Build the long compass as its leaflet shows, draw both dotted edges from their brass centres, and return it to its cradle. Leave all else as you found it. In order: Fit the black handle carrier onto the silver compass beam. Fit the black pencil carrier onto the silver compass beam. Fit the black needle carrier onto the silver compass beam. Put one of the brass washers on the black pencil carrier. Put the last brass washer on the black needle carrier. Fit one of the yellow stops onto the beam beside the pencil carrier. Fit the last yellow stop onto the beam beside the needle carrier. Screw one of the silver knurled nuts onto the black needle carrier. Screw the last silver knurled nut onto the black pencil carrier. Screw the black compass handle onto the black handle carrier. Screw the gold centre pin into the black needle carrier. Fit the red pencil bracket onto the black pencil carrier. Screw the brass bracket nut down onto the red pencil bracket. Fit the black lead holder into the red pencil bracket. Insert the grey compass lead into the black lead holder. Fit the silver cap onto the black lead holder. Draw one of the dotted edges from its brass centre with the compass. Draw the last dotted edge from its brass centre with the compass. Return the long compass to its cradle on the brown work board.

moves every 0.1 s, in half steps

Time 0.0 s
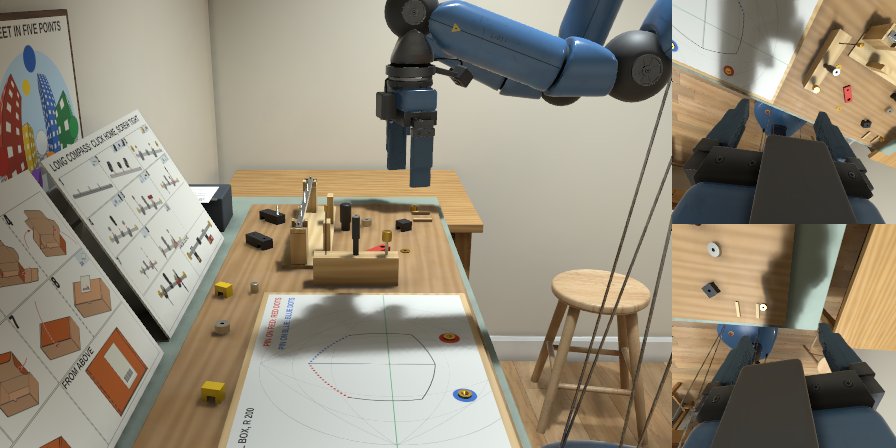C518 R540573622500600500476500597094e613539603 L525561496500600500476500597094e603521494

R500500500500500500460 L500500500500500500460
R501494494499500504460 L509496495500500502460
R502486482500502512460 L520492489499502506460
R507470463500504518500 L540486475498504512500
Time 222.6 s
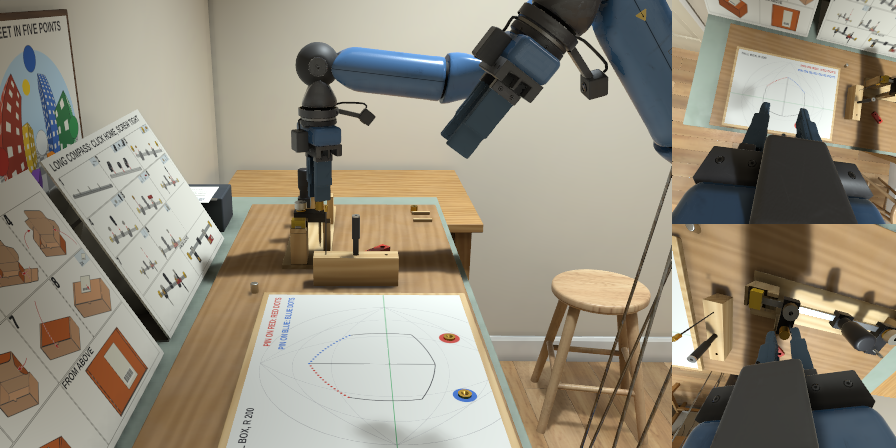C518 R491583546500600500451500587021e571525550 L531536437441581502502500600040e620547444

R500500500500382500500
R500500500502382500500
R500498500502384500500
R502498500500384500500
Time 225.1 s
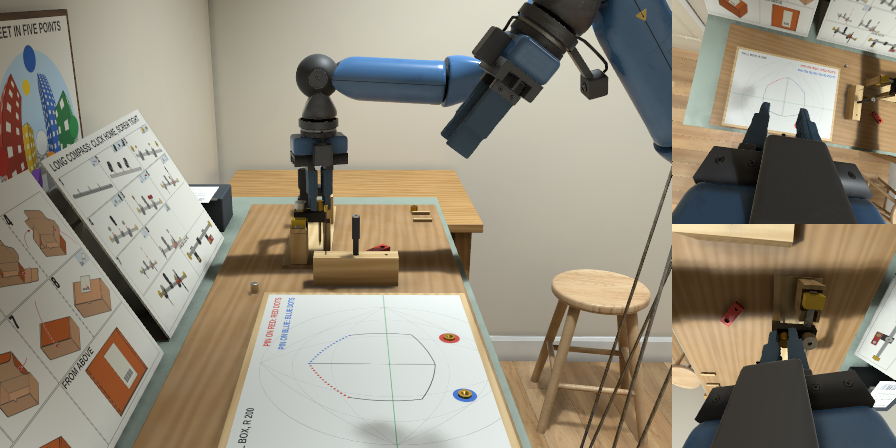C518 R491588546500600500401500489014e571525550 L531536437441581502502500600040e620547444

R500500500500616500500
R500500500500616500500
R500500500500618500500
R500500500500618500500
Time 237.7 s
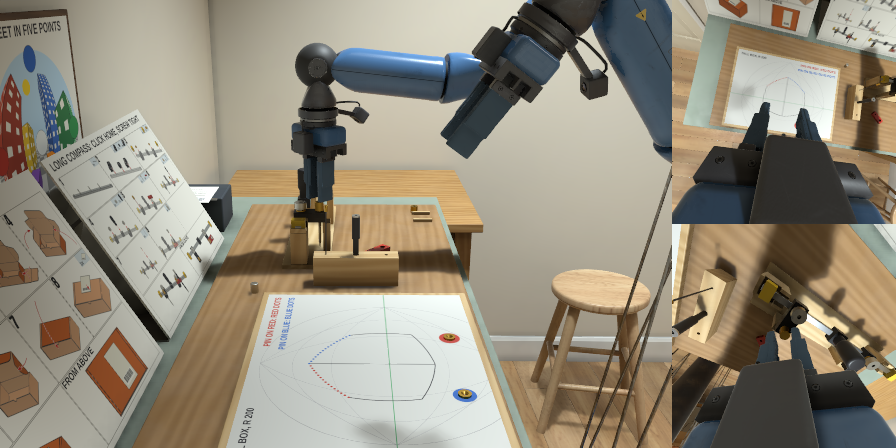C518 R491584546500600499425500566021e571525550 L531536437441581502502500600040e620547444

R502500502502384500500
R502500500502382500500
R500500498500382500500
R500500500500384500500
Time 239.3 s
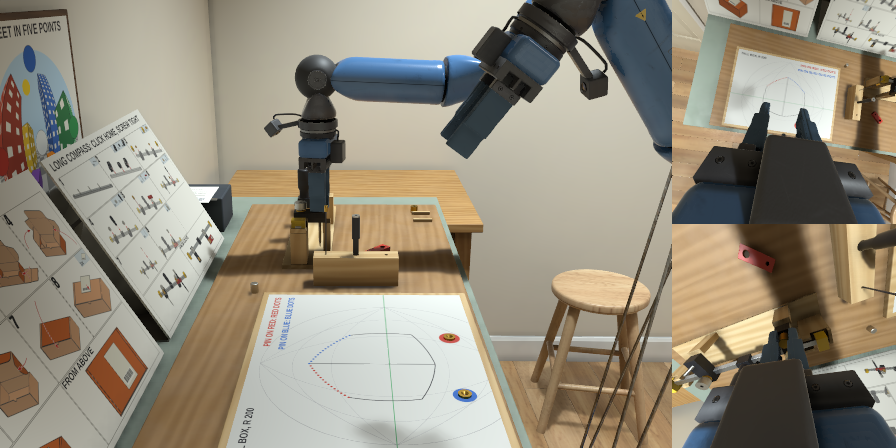C518 R491589546501600500478500402014e571525550 L531536437441581502502500600040e620547444

R500500500500550500500
R500500500500594500500
R500500500500612500500
R500500500500616500500
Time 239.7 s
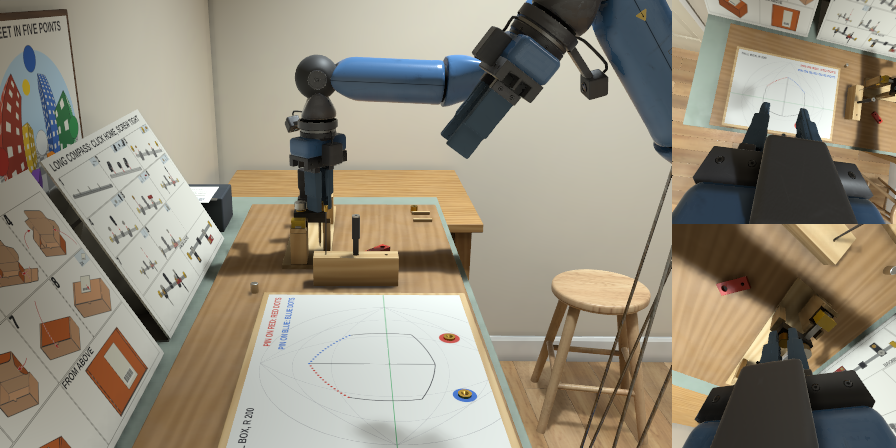C518 R491589546501600500421500439014e571525550 L531536437441581502502500600040e620547444

R500500500500616500500
R500500500500616500500
R500500500500616500500
R500500502500616500500
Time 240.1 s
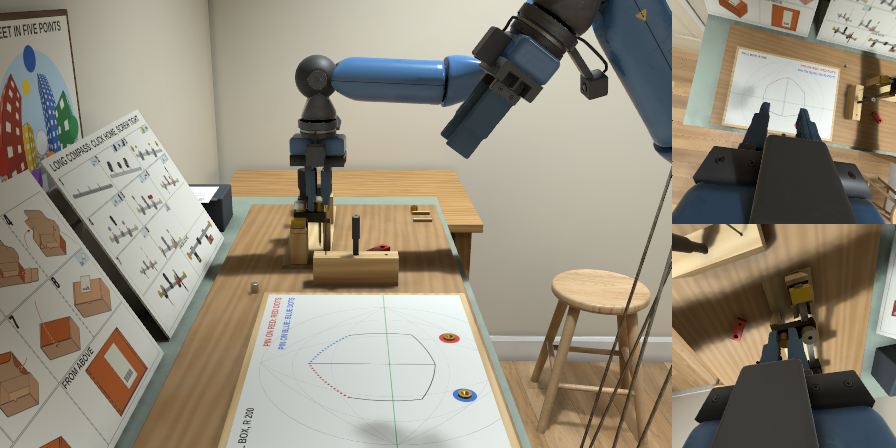C518 R491589546500600500403500522014e571525550 L531536437441581502502500600040e620547444

R500500502500618500500
R502500500500618500500
R502500500500616500500
R500500500500616500500
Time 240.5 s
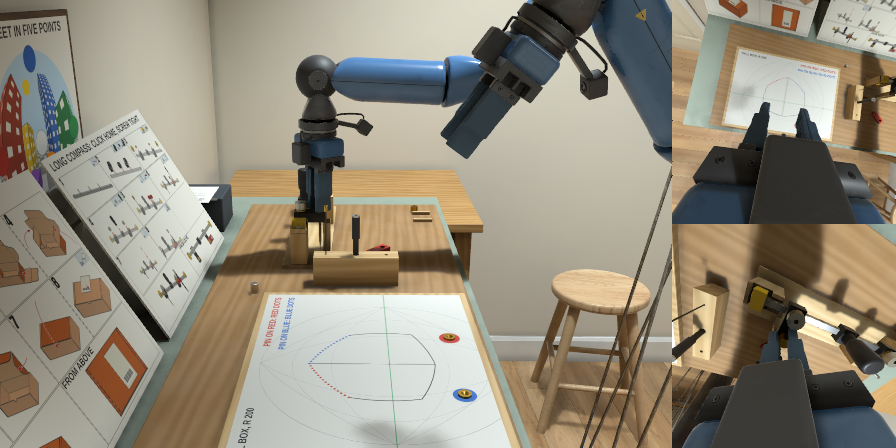C518 R491589546500600500456500590014e571525550 L531536437441581502502500600040e620547444

R500500500500616500500
R500500500500616500500
R500500500500616500500
R500500500500616500500
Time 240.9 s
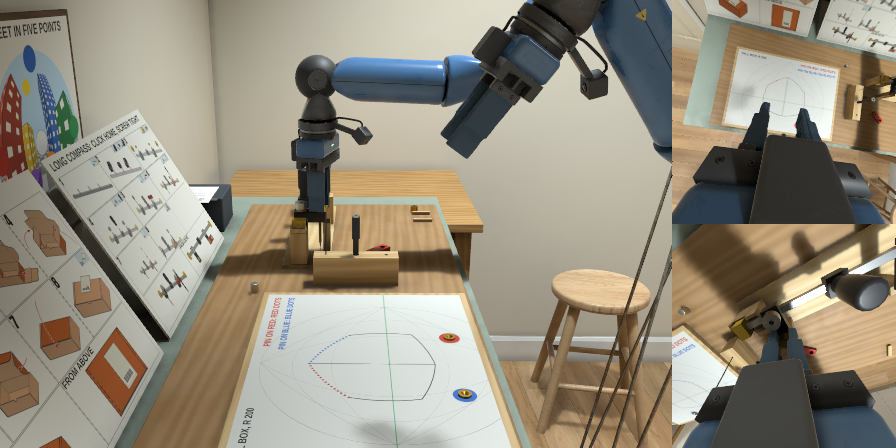C518 R491589546500600500542500591014e571525550 L531536437441581502502500600040e620547444

R500500500500618500500
R500500500500618502500
R500500500500616502500
R500500498500616500500
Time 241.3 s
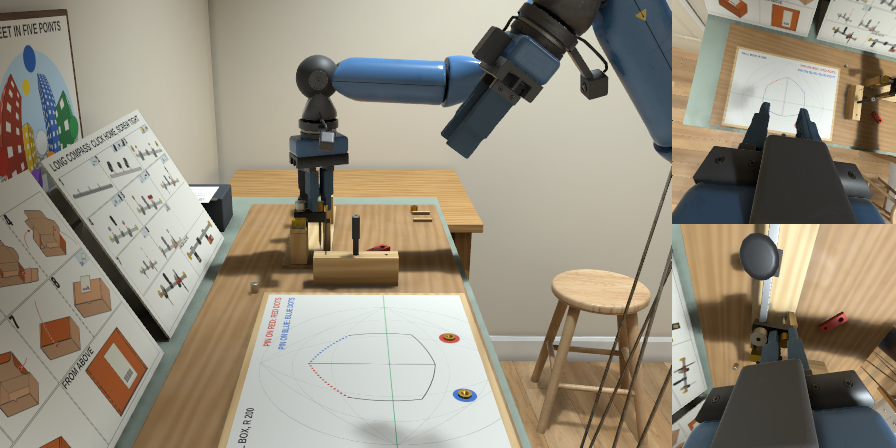C518 R491589547500600500597500525014e571525550 L531536437441581502502500600040e620547444

R500500498500616500500
R500500500500616500500
R500500500500616500500
R500500500500616500500
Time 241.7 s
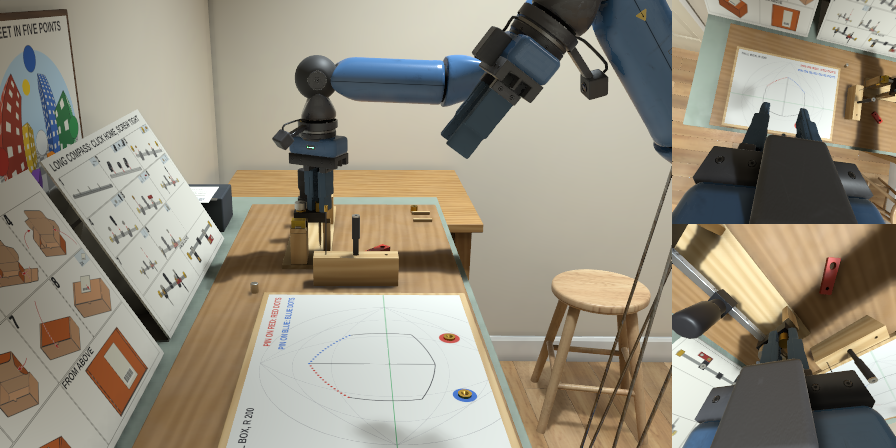C518 R491589546501600500581500441014e570525550 L531536437441581502502500600040e620547444

R500500500500616500500
R500500500500608500500
R500500500500568500500
R500500500500524500500
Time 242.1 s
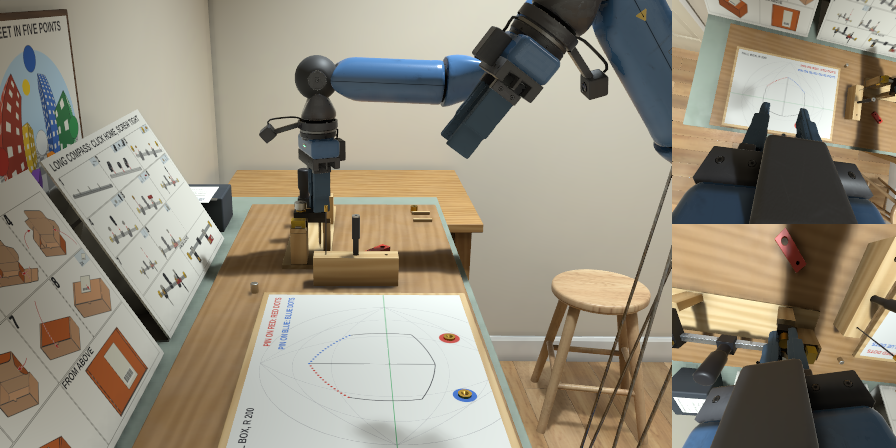C518 R491589546501600500530500405014e570525550 L531536437441581502502500600040e620547444

hold
hold
R500500500500500500510
R500500500500500500507
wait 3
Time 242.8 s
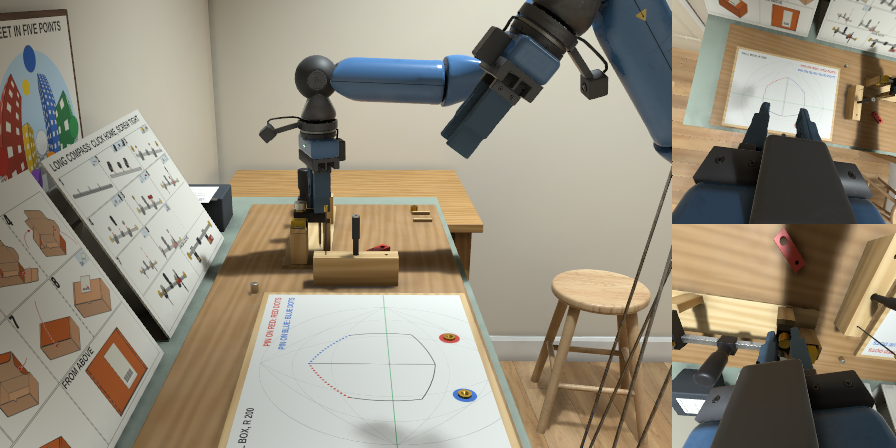C518 R491589546501600500530500405021e570525550 L531536437441581502502500600040e620547444

hold
R500488500
R500470500
R500468500500476502500
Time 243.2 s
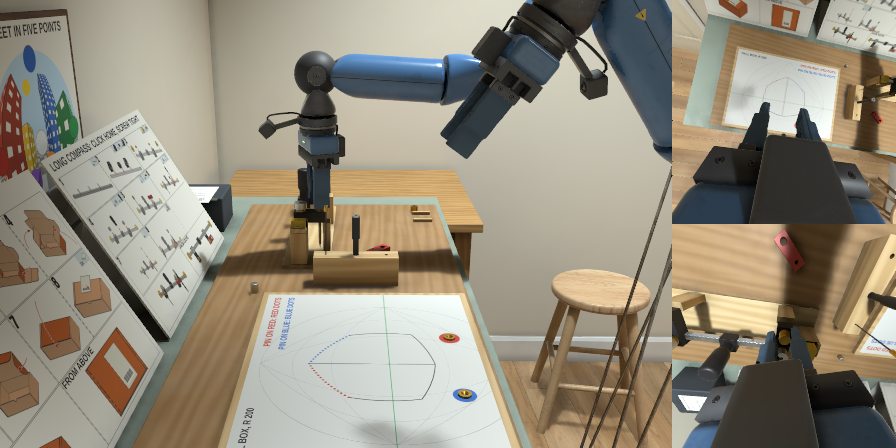C518 R491586546501600500530500405021e570525550 L531536437441581502502500600040e620547444

R502484500500432500500
R502498500500402500500
R500500500500394500500
R500500500500392500500
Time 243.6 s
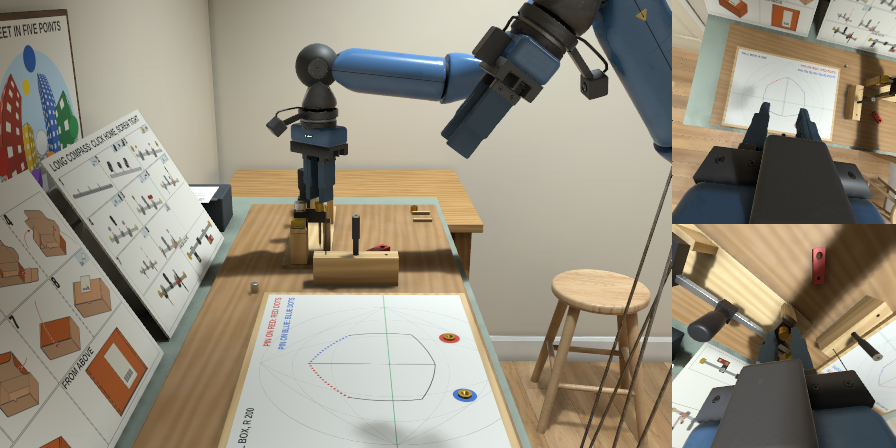C518 R491584546500600500581500441021e571525550 L531536437441581502502500600040e620547444

R500498500500392500500
R500498500500392500500
R500500500500392500500
R500500500500392500500
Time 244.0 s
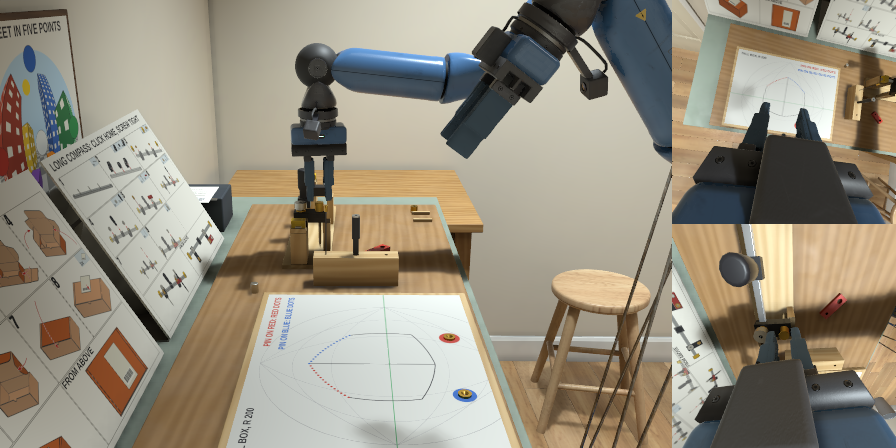C518 R491584546500600500598500520021e571525550 L531536437441581502502500600040e620547444

R500500500500392500500
R500500500500392500500
R500500500500390500500
R500508500500392500500
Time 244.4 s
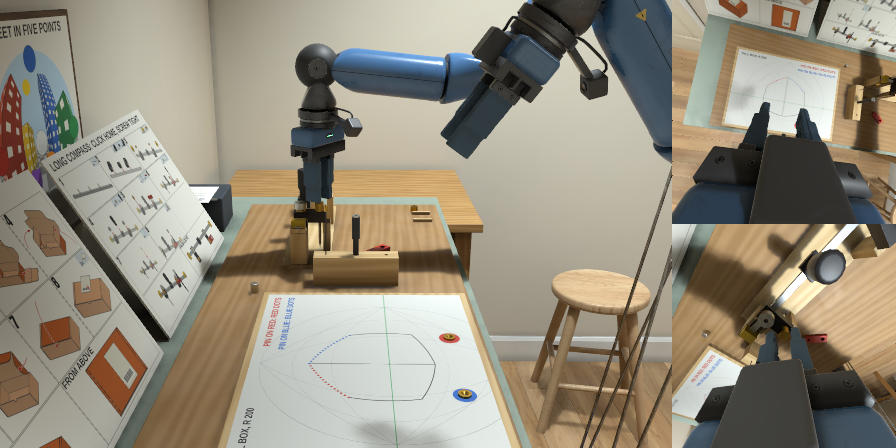C518 R491584546500600500552500586021e571525550 L531536437441581502502500600040e620547444

R502526500500392500500
R502530500500416500479
R500516500500460500500
hold
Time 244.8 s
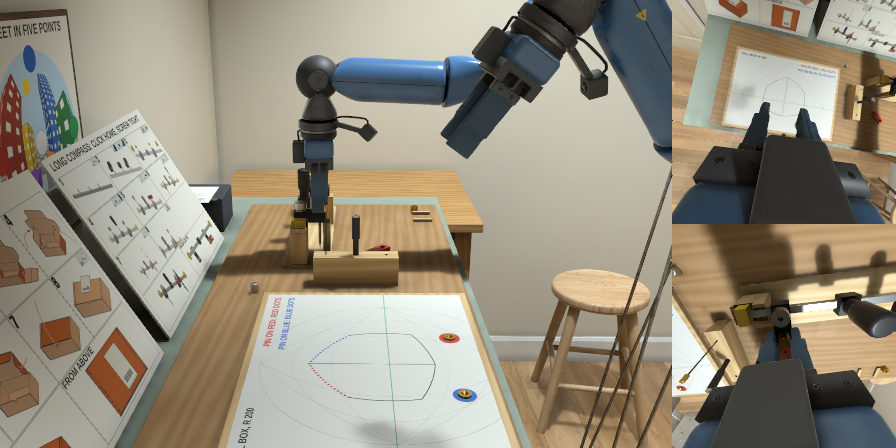C518 R491589546500600500496500600021e571525550 L531536437441581502502500600040e620547444

hold
hold
hold
R502498500500524500500
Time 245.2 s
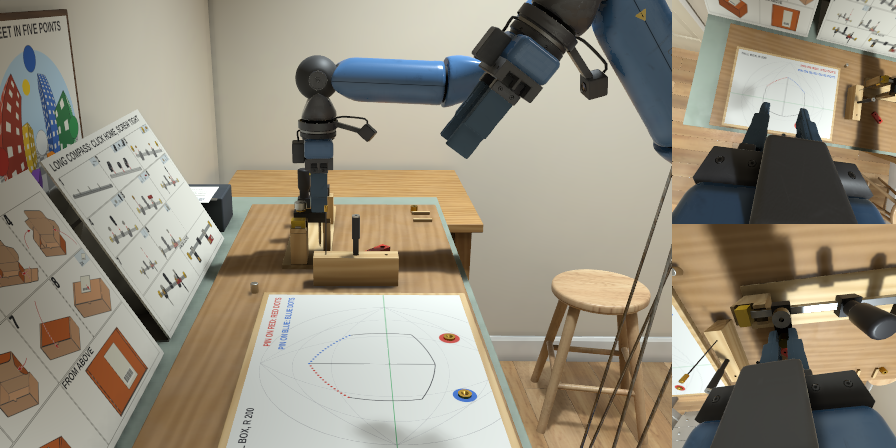C518 R491589546500600500495500600014e571525550 L531536437441581502502500600040e620547444

R502498500500568500500
R500498500500598500500
R500498500500608500500
R500498500500608500500
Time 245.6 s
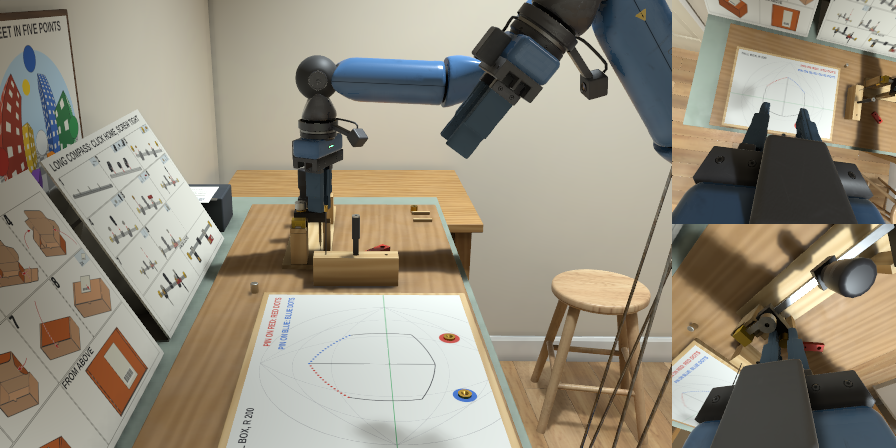C518 R491589546500600500557500582014e571525550 L531536437441581502502500600040e620547444

R500498500500608500500
R500498500500608500500
R500498500500608502500
R500498500500608502500
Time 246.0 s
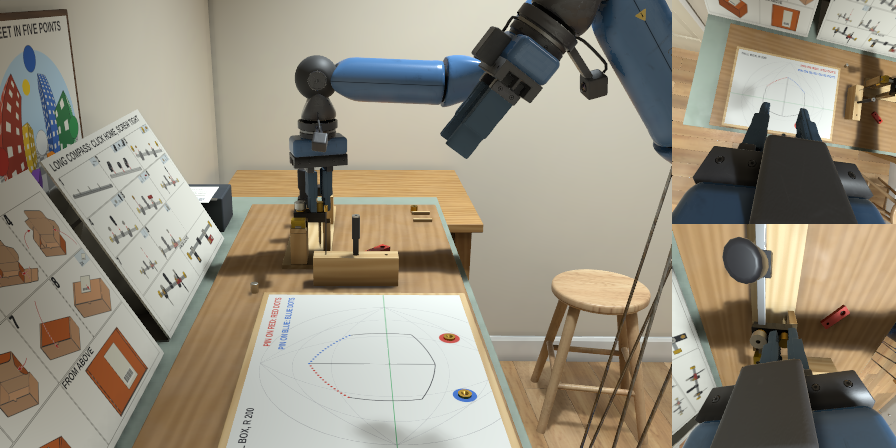C518 R491589546500600500599500514014e571525550 L531536437441581502502500600040e620547444

R502498500500608500500
R500498500500608500500
R500500500500610500500
R500500500500610500500
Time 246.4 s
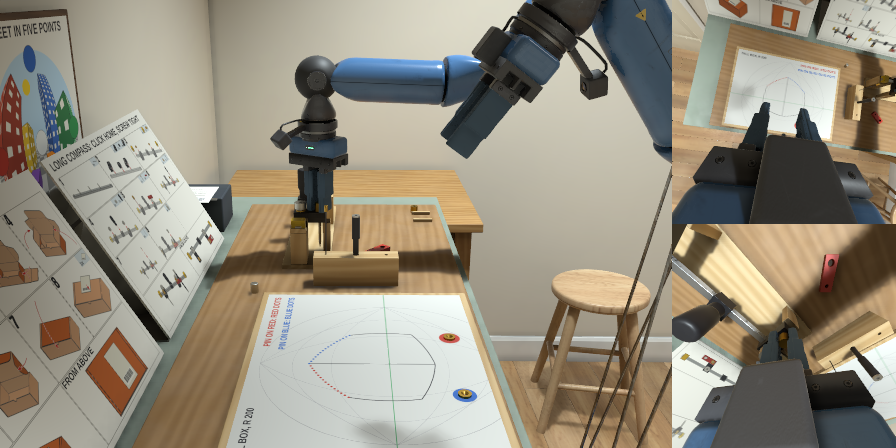C518 R491589546501600500578500437015e570525550 L531536437441581502502500600040e620547444

R500498500500608500500
R502500500500584500500
R502500500500542500500
hold
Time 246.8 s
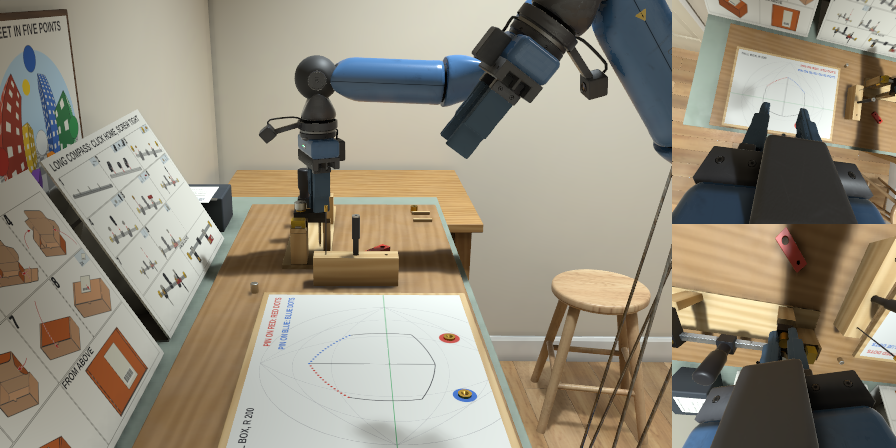C518 R491589546501600500531500405014e570525550 L531536437441581502502500600040e620547444

hold
R500498500
R500498500500502500514
hold
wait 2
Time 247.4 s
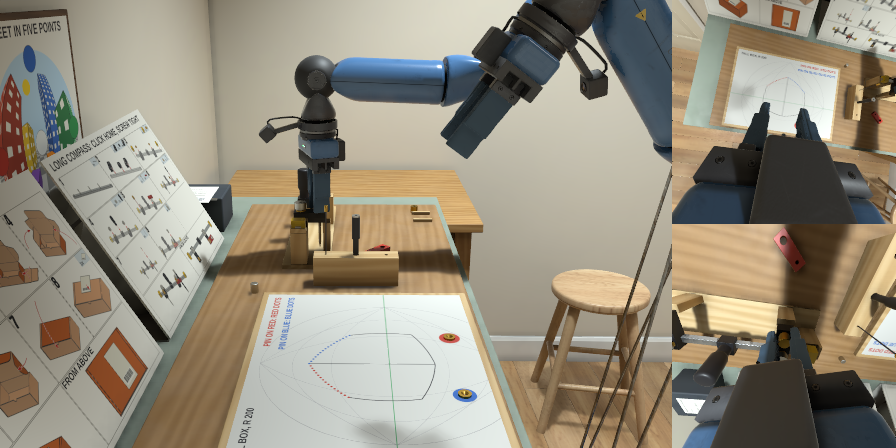C518 R491589546501600500530500404027e570525550 L531536437441581502502500600040e620547444

hold
hold
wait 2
R502484500
R502468500500498500540
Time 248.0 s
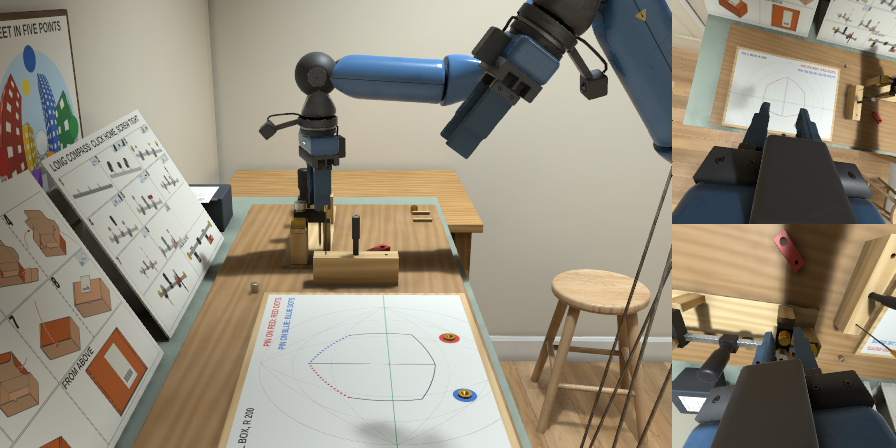C518 R491586546501600500529500404028e571525550 L531536437441581502502500600040e620547444

R506456501500488500540
R512452500500472500540
R522468501500450500540
R532488500500430500540
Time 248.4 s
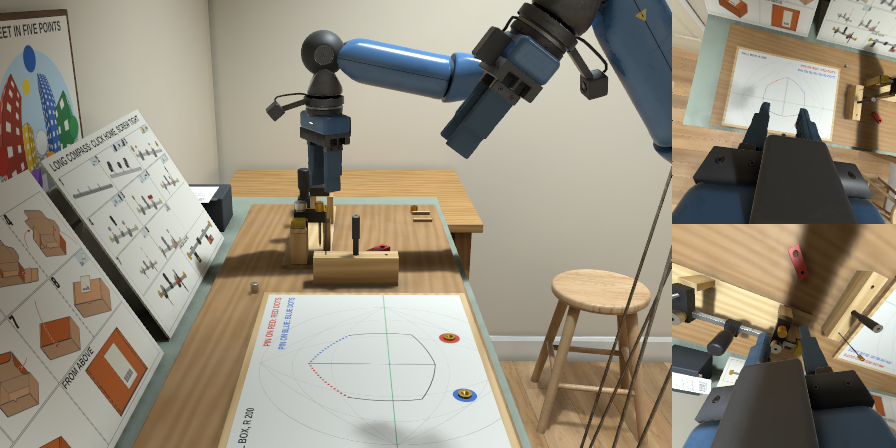C518 R495578547500600500555500417051e573527550 L531536437441581502502500600040e620547444

R536500501500420500527
R536502501500416500500
R536502501500416500500
R536500499500416500500
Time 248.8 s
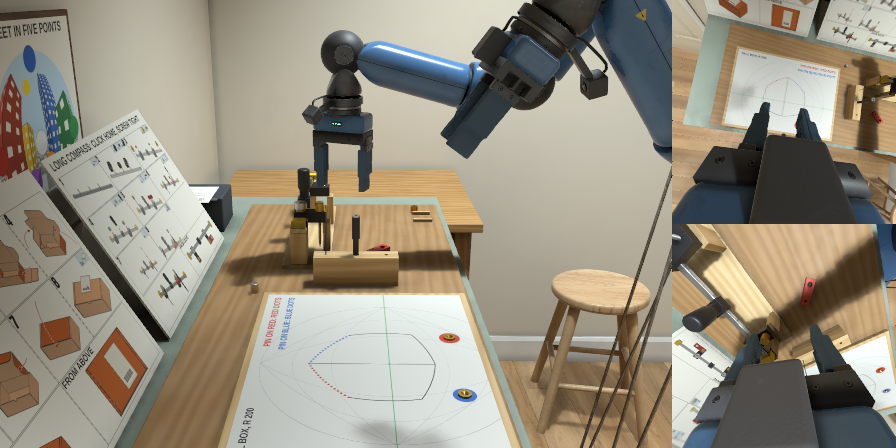C518 R503579547500600500594500466071e581533550 L531536437441581502502500600040e620547444

R538500499500416498500
R538502501500416498500
R536502501500414500500
R536502501500416500500
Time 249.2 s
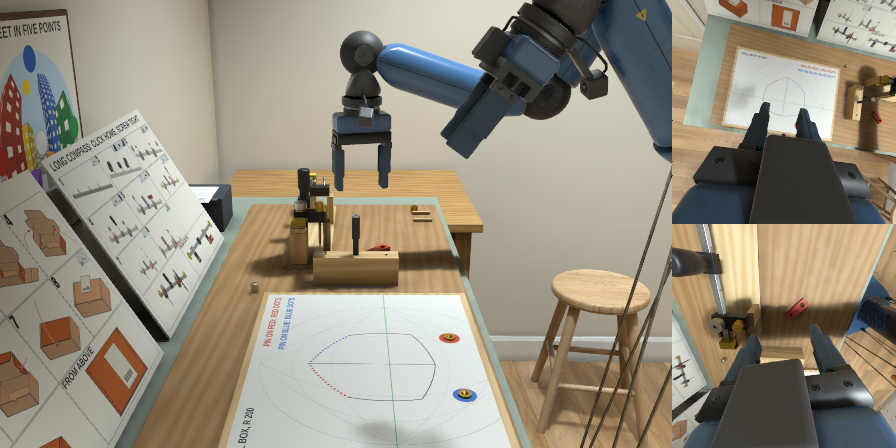C518 R511579547500600500595500530071e588537551 L531536437441581502502500600040e620547444

R536510501500418500500
R532526500500426500500
R522556501500446500500
R514580500500468500500
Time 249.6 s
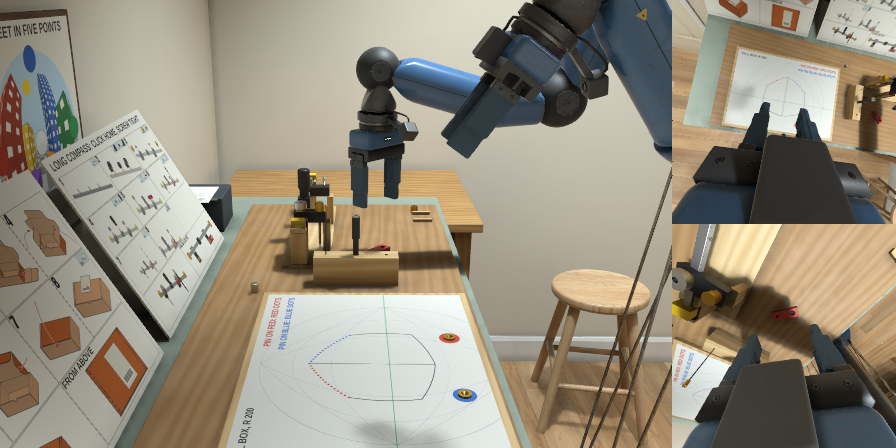C518 R517588547500600500571500571071e595540551 L531536437441581502502500600040e620547444

R506582501500486500500
R502570500
R500548500
R500526500500500500500
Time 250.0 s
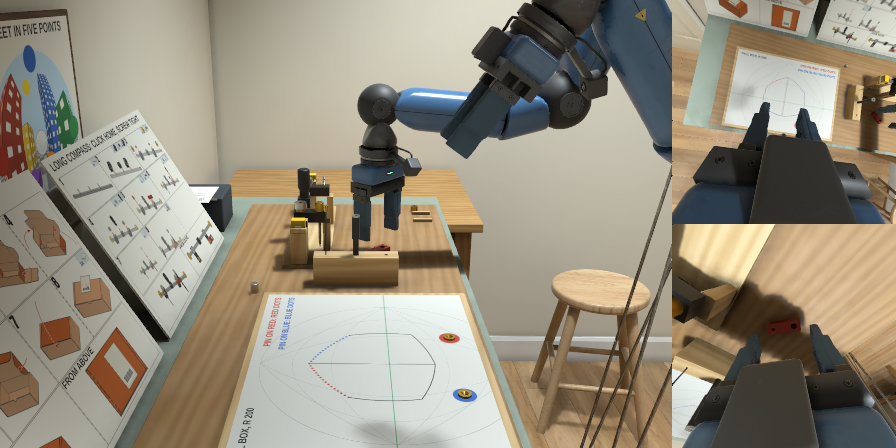C518 R517602547500600500568500573071e597541551 L531536437441581502502500600040e620547444

R500512500
hold
hold
hold
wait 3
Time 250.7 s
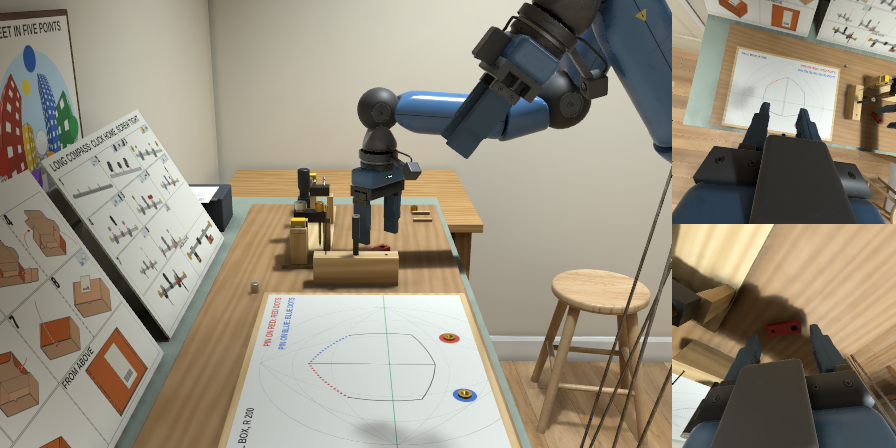C518 R517602547500600500568500573071e597541551 L531536437441581502502500600040e620547444

R500516500502502500500
R500532500502504500500
R500534498
R500528500
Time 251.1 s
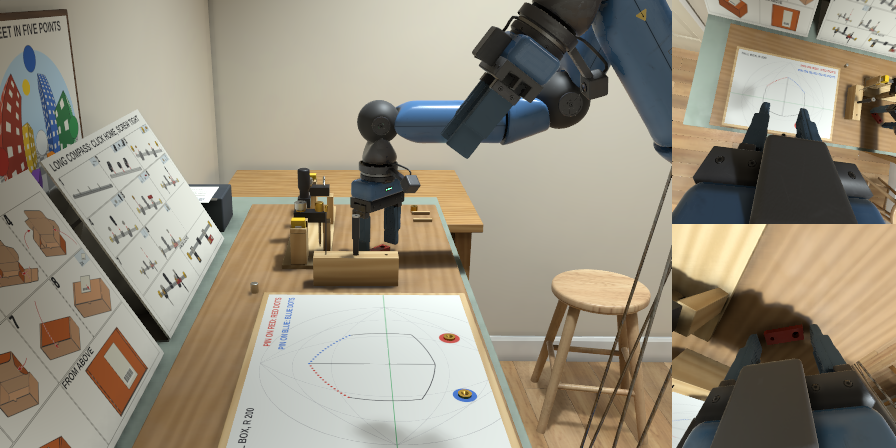C518 R517609547500600501569500572071e597541551 L531536437441581502502500600040e620547444

R500516500
hold
hold
R502500500500500500460
R502500500500500500460
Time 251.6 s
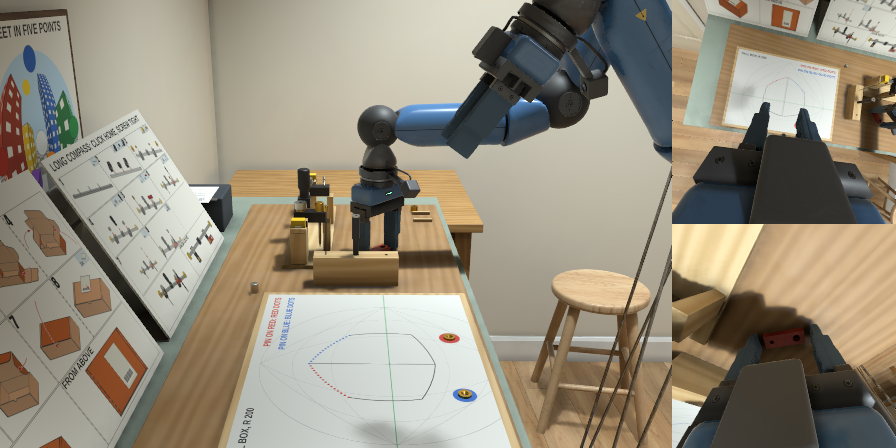C518 R517610547500600501569500572071e597541551 L531536437441581502502500600040e620547444

R500500500500500500460
hold
R500500500500500500460
R500500500500500500490
R500500500500500500490
R500500500500500500490
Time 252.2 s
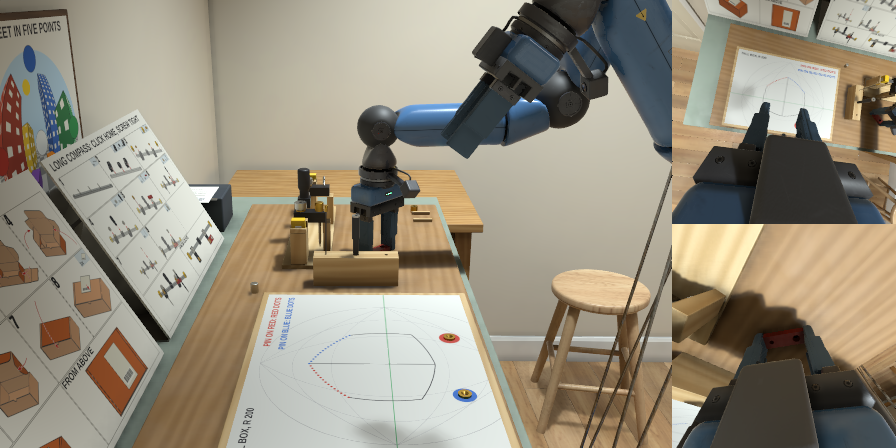C518 R517610547500600501569500572054e596541551 L531536437441581502502500600040e620547444

hold
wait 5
R500484502
R497468510500496500500
R484456530500486500500
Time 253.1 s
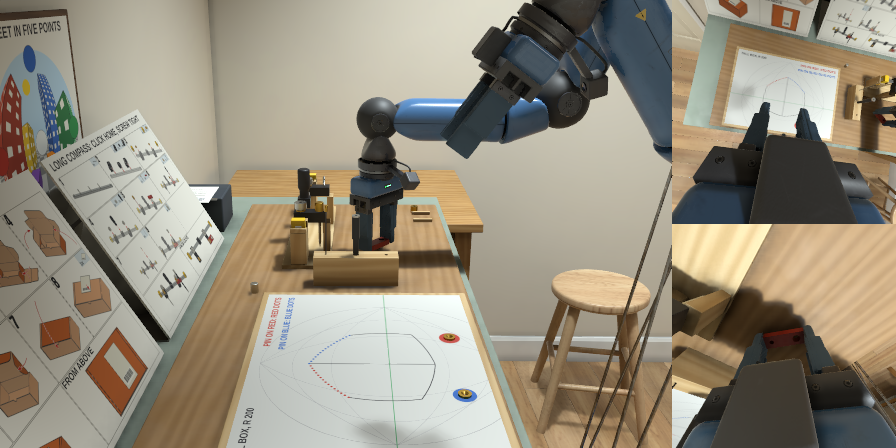C518 R517606548500600501567500574054e597541551 L531536437441581502502500600040e620547444

R471446552500476500500
R460438571500466500500
R454434584500460500500
R451434590500460500500
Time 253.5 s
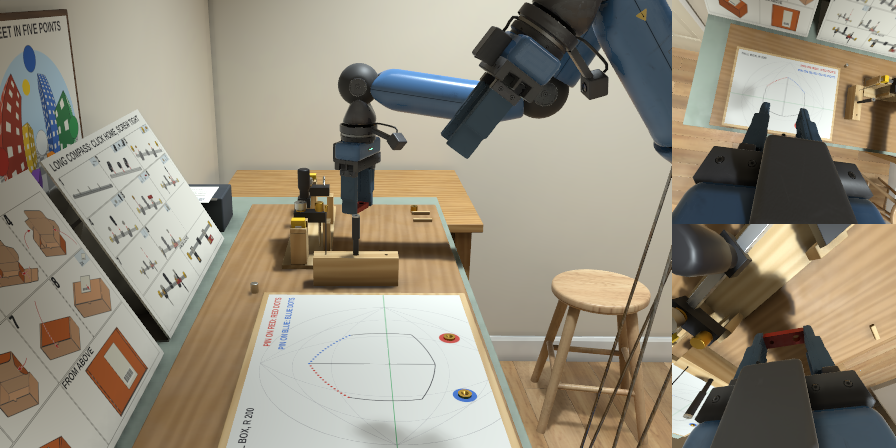C518 R507592565499600500545500589054e589537556 L531536437441581502502500600040e620547444

R451434590500460500500
R454434586502460500500
R456438583502460500500
R462450571502466500500
